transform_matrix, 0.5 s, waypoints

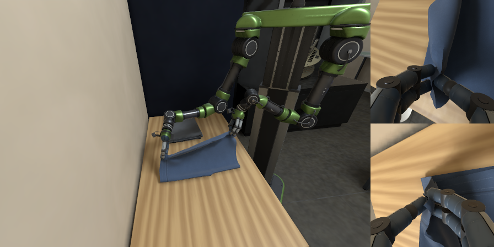R 666 -444 115, 52 16 -84, -71 -47 -53, 0, tips 0 -13 145, 12 2 146, -12 2 146. L 353 -160 187, 64 -2 -77, -53 -74 -42, 0, tips 0 9 144, 12 -5 147, -12 -5 147. Base. Camera 1194 83 761, -71 -49 -51, -55 84 -4
right matrix: 0.478 -0.705 0.523 0.666 -0.869 -0.468 0.163 -0.444 0.130 -0.532 -0.836 0.115; gripper: 0.000; thumb: 0.000 -0.013 0.145; index: 0.012 0.002 0.146; middle: -0.012 0.002 0.146
left matrix: 0.559 -0.533 0.635 0.353 -0.676 -0.737 -0.023 -0.160 0.480 -0.417 -0.772 0.187; gripper: 0.000; thumb: 0.000 0.009 0.144; index: 0.012 -0.005 0.147; middle: -0.012 -0.005 0.147
base: 0.000 0.000 0.000

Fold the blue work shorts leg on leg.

right matrix: 0.465 -0.670 0.579 0.637 -0.878 -0.434 0.202 -0.468 0.116 -0.602 -0.790 0.081; thumb: 0.000 0.008 0.134; index: 0.012 -0.015 0.137; middle: -0.012 -0.016 0.137
left matrix: 0.524 -0.507 0.684 0.302 -0.701 -0.713 0.010 -0.202 0.483 -0.485 -0.729 0.125; thumb: 0.000 -0.012 0.133; index: 0.012 0.013 0.137; middle: -0.012 0.012 0.138
